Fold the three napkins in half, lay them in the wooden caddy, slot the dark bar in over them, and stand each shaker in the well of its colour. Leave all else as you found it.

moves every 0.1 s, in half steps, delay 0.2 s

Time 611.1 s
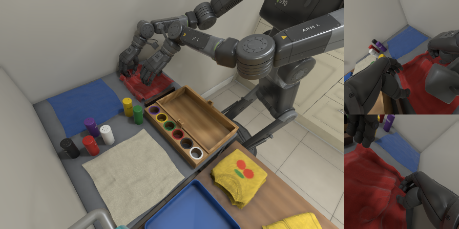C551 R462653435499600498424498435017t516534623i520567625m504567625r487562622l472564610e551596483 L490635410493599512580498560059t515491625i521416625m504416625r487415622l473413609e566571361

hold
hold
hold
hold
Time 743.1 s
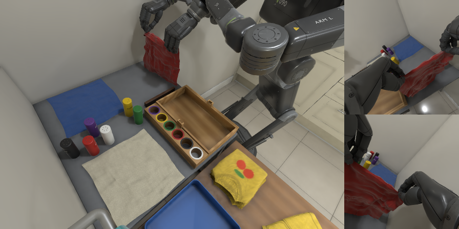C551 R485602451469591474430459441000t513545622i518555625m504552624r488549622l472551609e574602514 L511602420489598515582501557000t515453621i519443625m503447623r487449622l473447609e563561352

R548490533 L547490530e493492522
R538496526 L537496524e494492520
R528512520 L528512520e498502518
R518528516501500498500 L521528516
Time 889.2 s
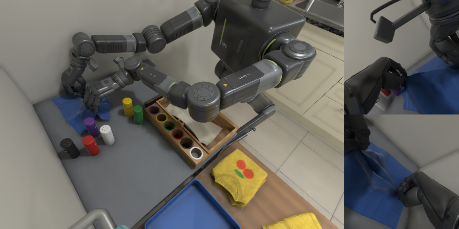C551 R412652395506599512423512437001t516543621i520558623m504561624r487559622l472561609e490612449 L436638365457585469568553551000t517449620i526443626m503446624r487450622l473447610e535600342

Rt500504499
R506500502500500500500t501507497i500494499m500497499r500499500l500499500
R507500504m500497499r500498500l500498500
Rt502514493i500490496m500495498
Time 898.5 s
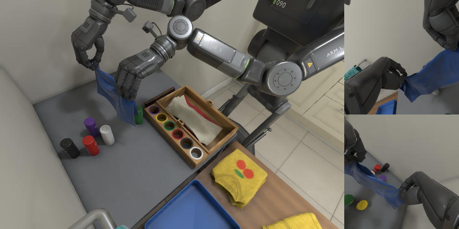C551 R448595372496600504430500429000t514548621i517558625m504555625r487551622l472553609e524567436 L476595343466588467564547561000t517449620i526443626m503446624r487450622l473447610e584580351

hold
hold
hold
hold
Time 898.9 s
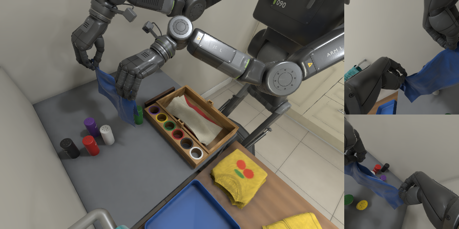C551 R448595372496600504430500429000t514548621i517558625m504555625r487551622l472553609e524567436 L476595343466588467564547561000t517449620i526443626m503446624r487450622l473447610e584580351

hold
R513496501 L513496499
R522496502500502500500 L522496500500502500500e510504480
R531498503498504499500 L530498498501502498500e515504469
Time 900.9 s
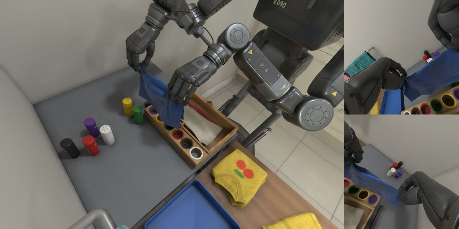C551 R488598375500600500424499435000t514548621i517558625m504555625r487551622l472553609e532589454 L514598344468592475569540560000t517449620i526443626m503446624r487450622l473447610e610597335

R573508501502500497500 L574508500505500496500e552510481
R572510503 L572510503e551508480
R567510507500500496500e511514512 L568510505502500497500
R563512512e500506522 L566512511502500497500
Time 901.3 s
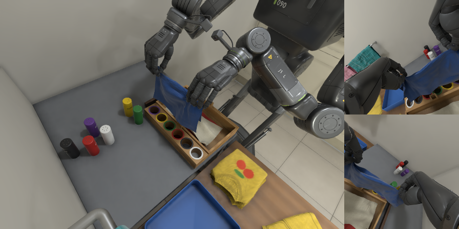C551 R502600375501600500424501435000t514548621i517558625m504555625r487551622l472553609e536594455 L529600344469593478570537560000t517449620i526443626m503446624r487450622l473447610e621600331

R560510517e504506524 L560510517502500497500
R557512522501500498500 L555512521502500497500
R555514526 L553514525502500497500
R551516528502500497500 L552516526502500497500
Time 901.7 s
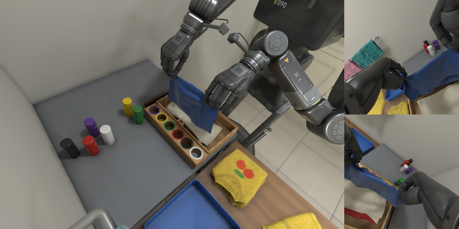C551 R515603377503600500424503435000t514548621i517558625m504555625r487551622l472553609e538597458 L542603345471594480571535561000t517449620i526443626m503446624r487450622l473447610e631602329

R551516528 L550516530502500497500
R545516526 L544516528
R540518526 L540518526502500497500
R533518523503500499500 L534518522502500497500
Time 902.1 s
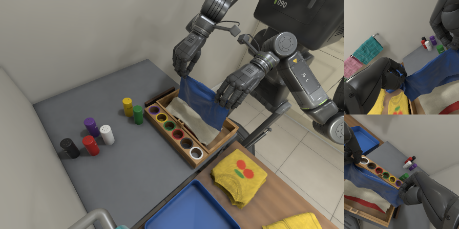C551 R525606382504600501424504435000t514548621i517558625m504555625r487551622l472553609e542601462 L552606350473594482572533561000t517449620i526443626m503446624r487450622l473447610e638605331

R528520520 L528520520502500497500
R523520517502500497500 L521520518502500497500e517504504
R518522516 L518522516503500495500e513504501
R513520513 L514520511
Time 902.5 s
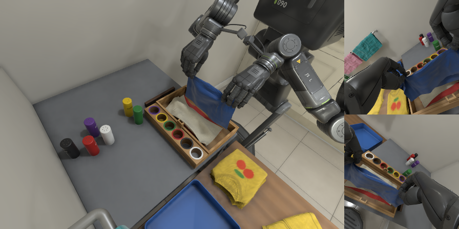C551 R533610386505600502424505435000t514548621i517558625m504555625r487551622l472553609e546604467 L559610355474595483573531562000t517449620i526443626m503446624r487450622l473447610e644607333

R512518510 L511518509502500497500
R508510505501500498500 L507510507
hold
hold
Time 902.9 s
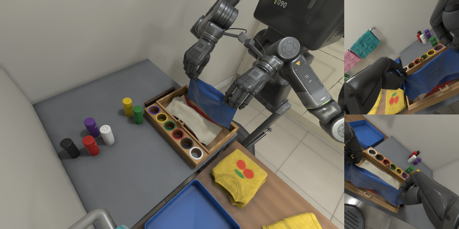C551 R536614389506600503424506435000t514548621i517558625m504555625r487551622l472553609e549606470 L563614358477596484573528562000t517449620i526443626m503446624r487450622l473447610e647607333

hold
hold
hold
R497500501 L497500501
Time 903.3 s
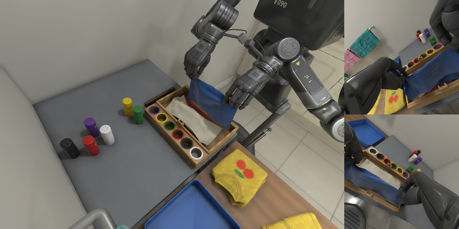C551 R536615389507600503424507435000t514548621i517558625m504555625r487551622l472553609e549606471 L563615358477596485573527562000t517449620i526443626m503446624r487450622l473447610e647608334

R497502501
hold
hold
hold
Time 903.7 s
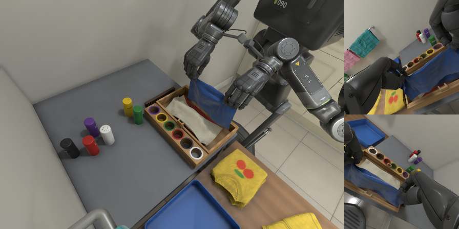C551 R536615389507600503424507435000t514548621i517558625m504555625r487551622l472553609e549606471 L563615358477596485573527562000t517449620i526443626m503446624r487450622l473447610e647608334

R500498500
hold
L500500500
hold
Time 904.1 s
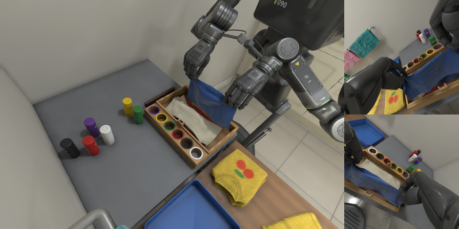C551 R536615389507600503424507435000t514548621i517558625m504555625r487551622l472553609e549606471 L563615358477596485573527562000t517449620i526443626m503446624r487450622l473447610e647608334

hold
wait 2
R500502500 L498502499
R498504499499500502500 L498504499
R497508498 L497506498499500502500
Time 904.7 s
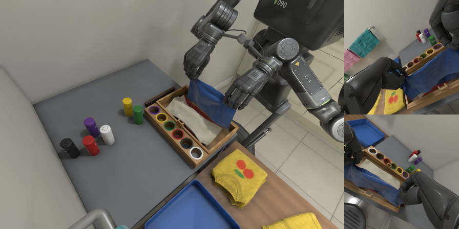C551 R536615389507600503424507435000t514548621i517558625m504555625r487551622l472553609e549606471 L563615358477596485573527562000t517449620i526443626m503446624r487450622l473447610e647608334

R497510498 L497508498
R497512498499500502500 L497512498499500502500
R495512497 L497512498
R495512497498500503500 L498514496499500502500
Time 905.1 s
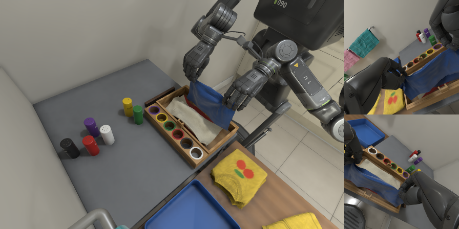C551 R535617389506600503424506435000t514548621i517558625m504555625r487551622l472553609e549606471 L562616358476596484573528562000t517449620i526443626m503446624r487450622l473447610e648608334

R497514498 L498514496498500503500
R498516499498500503500 L497518498498500503500
R498518499498500503500 L498518499498500503500
R498520499495500504500 L498518499497500505500
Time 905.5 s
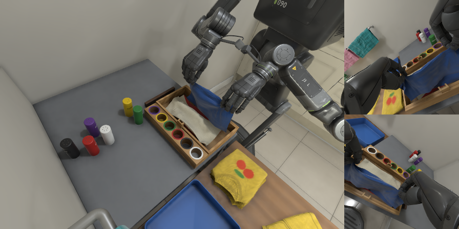C551 R534619388504600502424504435000t514548621i517558625m504555625r487551622l472553609e550607473 L561619357475595484573530562000t517449620i526443626m503446624r487450622l473447610e650607333

R498520499 L498520499497500505500
R498522499495500504500 L497522498495500504500
R497522498497500505500 L497524498
R496522500497500505500 L497522498498500503500e507498497
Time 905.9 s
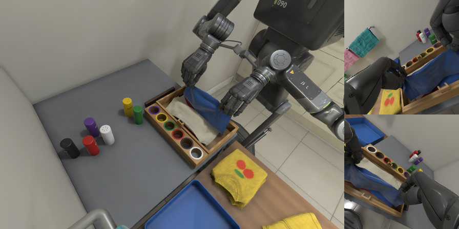C551 R534624388502600500424501435000t514548621i517558625m504555625r487551622l472553609e552608476 L561623357472594482572533561000t517449620i526443626m503446624r487450622l473447610e653607334

R495522497497500505500 L495522497497500505500e505498496
R493522496 L493520493497500505500
R491520492495498504500 L491520492495500504500
R488518490495500504500 L489520491
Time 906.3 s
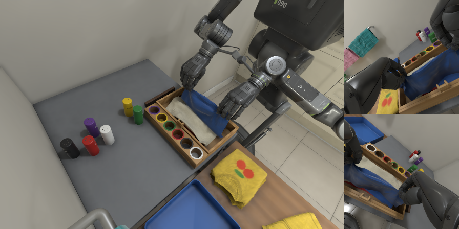C551 R533628387499600497424498435000t514548621i517558625m504555625r487551622l472553609e554609478 L560628356470593479571536560000t517449620i526443626m503446624r487450622l473447610e654607333

R486518489497500505500 L488520490498500503500
R486516489498500503500 L486518489497500505500
R486514489496500502500 L486516489
R486514489495500504500 L488516490498500503500
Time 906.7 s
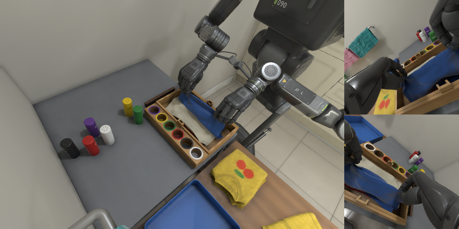C551 R531632385496600495424494435000t514548621i517558625m504555625r487551622l472553609e555609479 L558632354468592477570539559000t517449620i526443626m503446624r487450622l473447610e655607333

R488514490 L486514489497500505500
R488512490498500503500 L486514489
R486510489498500503500 L488512490498500503500
R488510490497500505500e494496498 L488510490498498503500
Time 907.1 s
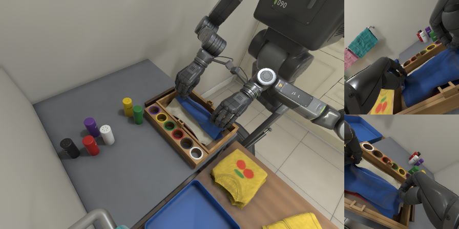C551 R528636383494600493424491435000t514547621i517558625m504555625r487551622l472553609e555609479 L555636351465590475569543558000t517449620i526443626m503446624r487450622l473447610e655607333

R488508490e494496498 L488510490496500502500
R487506491496500502500 L487508491496500502500
R488506490496500502500 L488508490498500503500
R491506492 L489506491
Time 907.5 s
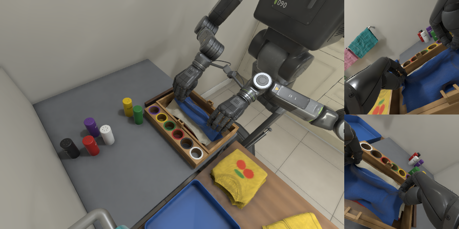C551 R525638381492599491425488435000t514547621i517558625m504555625r487551622l472553609e554609478 L552638349463589473568545558000t517449620i526443626m503446624r487450622l473447610e654607333

R493506493498500503500 L491506492499500502500
R492504495 L491504492499500502500
R493504493 L492504495498500503500
R493502493499500502500 L492502495
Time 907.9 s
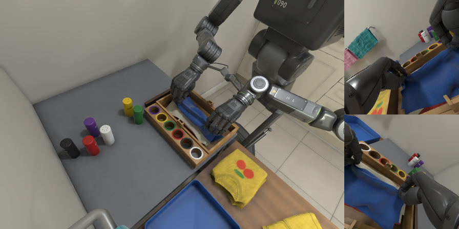C551 R523639379490599490425486436000t514547621i517558625m504555625r487551622l472553609e555609477 L550640347462588472567547557000t516449620i526443626m503446624r487450622l473447610e653607333

R495502497 L495502497
R498500499 L498500496
Le496496495
R500498500
